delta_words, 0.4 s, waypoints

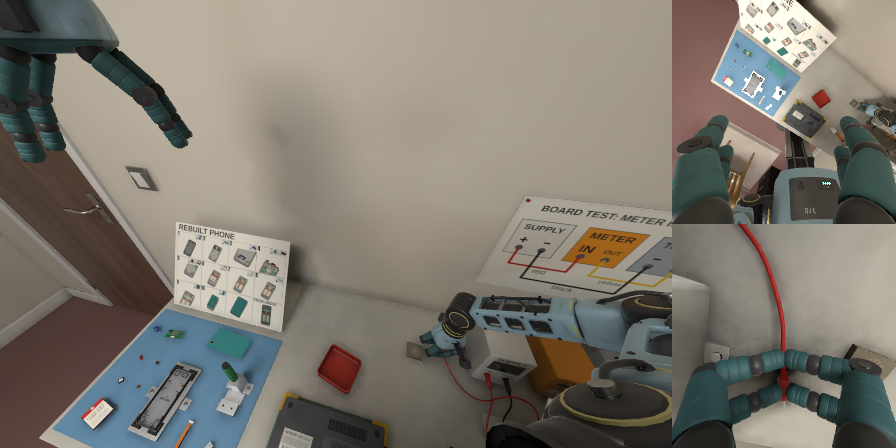R 315 726 308, 0 100 0, -100 0 -7, 0, tips 19 -5 108, 19 6 108, -19 9 108, -19 -9 108. L -256 79 267, 0 100 0, 94 0 34, 112, tips 19 66 131, 19 -66 131, -19 -66 131, -19 66 131. Base. Camera 1543, 0 61 79, 100 0 0

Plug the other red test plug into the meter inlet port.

R right 0 tipaway 0 open 19t500487501i500512501m500510501r500491501 L right 0 B500500500
